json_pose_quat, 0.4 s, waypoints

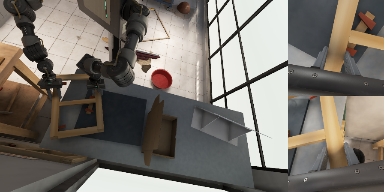R 643 97 914, 42 45 -79, 73 -68 1, 40. L 453 273 911, 17 19 -97, 73 -68 -1, 40. Base. Camera 678 604 1803, -43 -7 -90, -58 79 21
{"right": {"position": [0.643, 0.097, 0.914], "rotation": [0.126, -0.866, -0.380, -0.297], "gripper": 0.040}, "left": {"position": [0.453, 0.273, 0.911], "rotation": [0.055, -0.909, -0.397, -0.116], "gripper": 0.040}, "base": [0.000, 0.000, 0.000]}

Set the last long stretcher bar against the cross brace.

{"right": {"position": [0.640, 0.099, 0.916], "rotation": [0.131, -0.866, -0.379, -0.298], "gripper": 0.000}, "left": {"position": [0.454, 0.271, 0.913], "rotation": [0.055, -0.907, -0.400, -0.120], "gripper": 0.000}, "base": [0.000, 0.000, 0.022]}
